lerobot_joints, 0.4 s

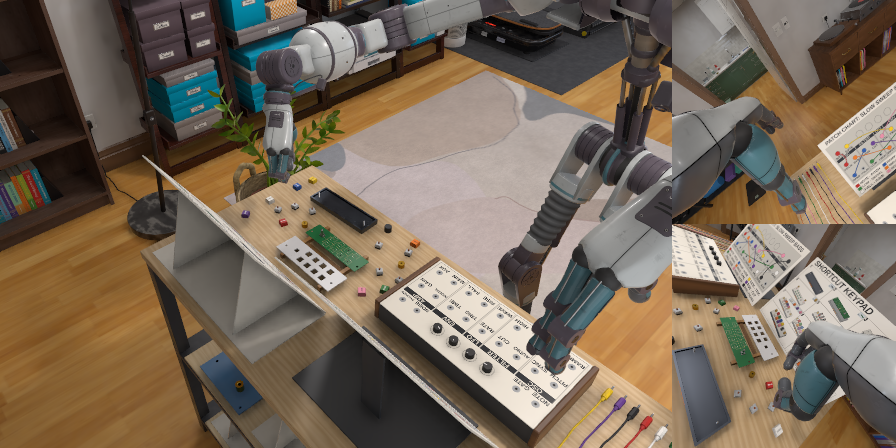R joints 56 52 -38 89 81 -67 -29, 730 -338 135, -3 2 -100, 66 75 -1, 6, tips 25 39 133, 27 77 135, 8 55 93. L joints 99 64 -60 88 73 -81 20, 771 487 482, 0 0 -100, -100 0 0, 119, tips 22 14 152, 30 -130 154, 6 -130 154. Torso joints 533. Base. Camera 1186 668 936, -38 -65 -66, -86 52 -1
{"right_j1.pos": 55.7, "right_j2.pos": 52.3, "right_j3.pos": -38.1, "right_j4.pos": 89.3, "right_j5.pos": 81.0, "right_j6.pos": -66.6, "right_j7.pos": -29.1, "right_grip.pos": 5, "right_thumb_x.pos": 24.6, "right_thumb_y.pos": 39.2, "right_thumb_z.pos": 133.3, "right_index_x.pos": 26.6, "right_index_y.pos": 77.3, "right_index_z.pos": 135.2, "right_middle_x.pos": 8.4, "right_middle_y.pos": 54.5, "right_middle_z.pos": 92.8, "left_j1.pos": 98.8, "left_j2.pos": 64.0, "left_j3.pos": -59.5, "left_j4.pos": 87.9, "left_j5.pos": 72.8, "left_j6.pos": -80.5, "left_j7.pos": 20.4, "left_grip.pos": 100, "left_thumb_x.pos": 21.5, "left_thumb_y.pos": 13.5, "left_thumb_z.pos": 151.9, "left_index_x.pos": 29.9, "left_index_y.pos": -129.7, "left_index_z.pos": 153.6, "left_middle_x.pos": 5.8, "left_middle_y.pos": -130.2, "left_middle_z.pos": 154.5, "t1.pos": 533.2, "forward.pos": 0.0, "left.pos": 0.0, "turn_left.pos": 0.0}

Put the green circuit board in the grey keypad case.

{"right_j1.pos": 59.2, "right_j2.pos": 46.0, "right_j3.pos": -40.6, "right_j4.pos": 84.3, "right_j5.pos": 85.3, "right_j6.pos": -75.8, "right_j7.pos": -47.3, "right_grip.pos": 5, "right_thumb_x.pos": 24.4, "right_thumb_y.pos": 39.2, "right_thumb_z.pos": 132.4, "right_index_x.pos": 26.1, "right_index_y.pos": 77.3, "right_index_z.pos": 135.2, "right_middle_x.pos": 8.4, "right_middle_y.pos": 54.3, "right_middle_z.pos": 93.0, "left_j1.pos": 98.7, "left_j2.pos": 64.0, "left_j3.pos": -59.6, "left_j4.pos": 87.9, "left_j5.pos": 72.8, "left_j6.pos": -80.4, "left_j7.pos": 20.4, "left_grip.pos": 100, "left_thumb_x.pos": 21.5, "left_thumb_y.pos": 13.5, "left_thumb_z.pos": 151.9, "left_index_x.pos": 29.9, "left_index_y.pos": -129.7, "left_index_z.pos": 153.6, "left_middle_x.pos": 5.8, "left_middle_y.pos": -130.2, "left_middle_z.pos": 154.5, "t1.pos": 534.0, "forward.pos": 0.0, "left.pos": 0.1, "turn_left.pos": 0.0}
